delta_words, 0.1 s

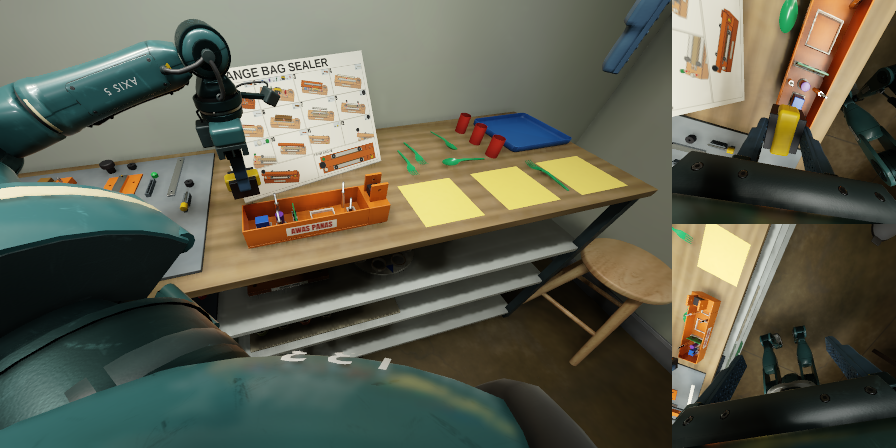R 270 49 198, 0 100 0, 82 0 -57, 110. L -182 292 412, 0 100 -1, 36 0 -93, 44. Base. Head 34 46. Camera 433, 0 72 70, 100 0 0

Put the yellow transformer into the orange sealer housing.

R right 0 tipaway 0 L right 55 up 3 away 6 cw 2 close 10 B500500500
